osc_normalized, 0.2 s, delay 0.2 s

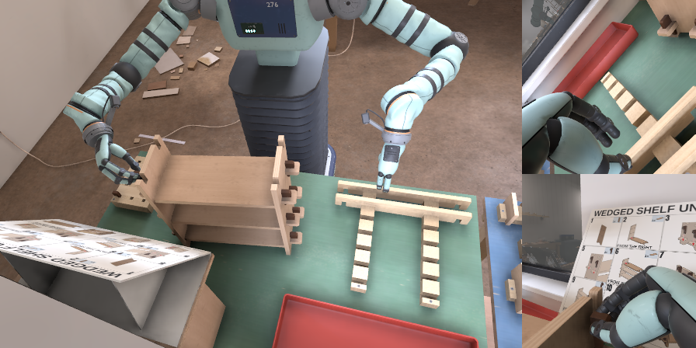R 645 -167 1113, 11 78 -62, 96 9 28, 4, tips 13 31 104, 17 48 105, 3 48 104. L 460 371 916, -1 0 -100, -100 4 1, 20, tips 13 -23 105, 18 -56 105, 4 -55 105. Base. Camera 991 298 1692, -53 -26 -81, -23 96 -15

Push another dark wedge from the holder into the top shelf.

[-0.002, 0.000, -0.002, 0.005, -0.008, 0.000, 1.00, 0.000, 0.000, 0.000, 0.001, -0.003, -0.007, 0.000, 0.000, 0.000, 0.000, 0.000, 0.000, 0.000, 0.000, 0.000, 0.52, 0.000, 0.000, 0.000, 0.000, 0.000, 0.000, 0.000, 0.000, 0.000, 0.000, 0.000, 0.000]
